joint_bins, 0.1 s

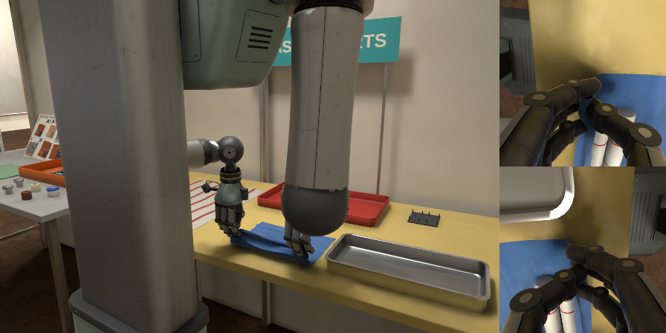R joints -12 2 -20 104 -41 -93 -122, 333 -71 857, 0 0 -100, -100 -4 0, 0, tips 0 -4 144, 23 -6 143, 0 11 148, -23 -2 144. L joints -17 -2 -3 108 -51 -93 -124, 325 145 856, -1 0 -100, 100 3 -1, 0, tips 0 9 145, 23 8 143, 0 -7 149, -23 4 144. Torso joints 935. Base. Camera -428 -439 1281, 80 55 -24, 56 -83 -2

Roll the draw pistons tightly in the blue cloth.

135 125 131 121 128 127 125 0 128 128 128 128 128 128 128 128 128 128 128 128 136 126 130 121 129 126 125 1 128 128 128 128 128 128 128 128 128 128 128 128 128 128 128 128
